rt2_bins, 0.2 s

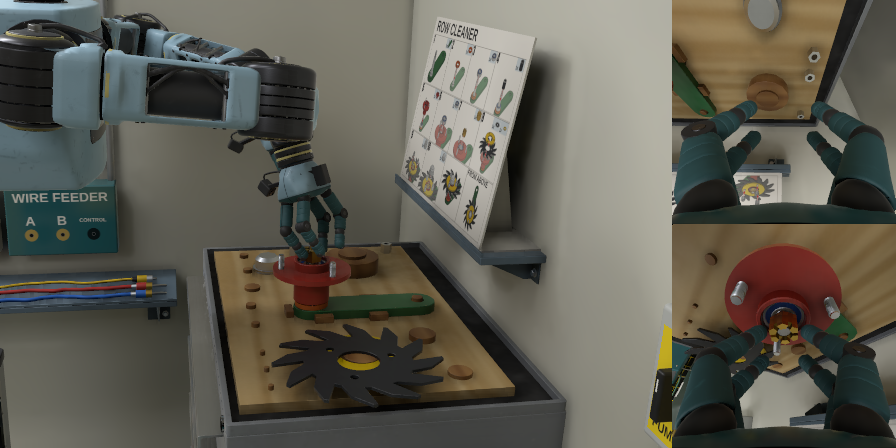R 448 26 136, 26 -29 -92, 75 66 0, 33, tips 18 -24 131, 19 25 131, -19 24 131, -19 -24 131. L 452 272 177, 43 -1 -90, 1 100 0, 53, tips 18 35 131, 19 -35 131, -19 -34 131, -19 34 131. Base. Camera 217 -1198 563, 19 93 -30, 98 -19 4

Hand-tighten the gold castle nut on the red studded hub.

0 130 132 128 129 129 214 181 128 128 128 128 128 128 128 128 128 128 128 128 128 128 128 128 128 128 135 128 128 128 128 128 128 128 128 128 128 128 128 128 128 128
